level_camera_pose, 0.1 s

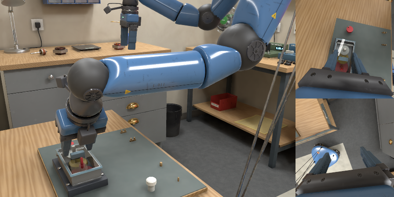R -83 160 1188, -8 100 0, -36 -3 93, 94. L -166 311 595, -28 83 48, 87 0 50, 44. Base. Camera 400, 0 31 95, 100 1 0
R479540547492600500464497593094 L459578399472583548587500550044 B500500500

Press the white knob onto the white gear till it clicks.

L462575397471583548585500552044
